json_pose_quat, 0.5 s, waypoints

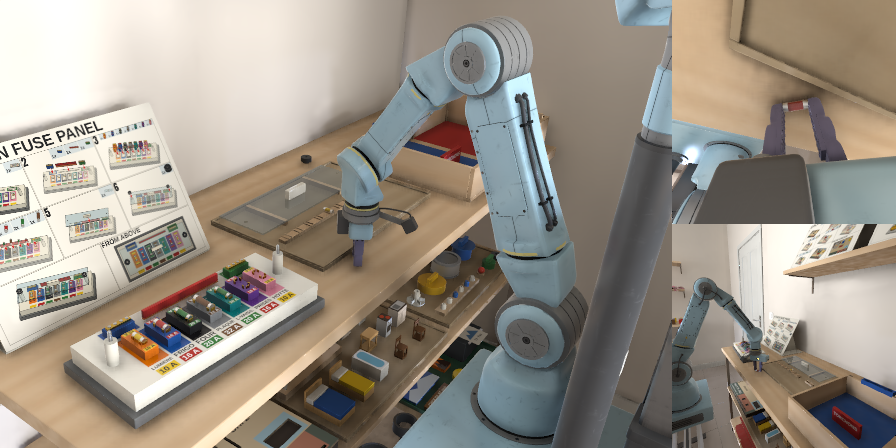R 433 -51 19, -1 0 -100, 61 -79 0, 25. Base. Camera -158 892 677, 50 -73 -47, -81 -59 5
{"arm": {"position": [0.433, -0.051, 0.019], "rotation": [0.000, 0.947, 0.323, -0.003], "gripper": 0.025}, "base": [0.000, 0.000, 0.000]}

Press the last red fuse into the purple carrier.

{"arm": {"position": [0.434, -0.046, 0.038], "rotation": [0.000, 0.946, 0.323, -0.002], "gripper": 0.000}}
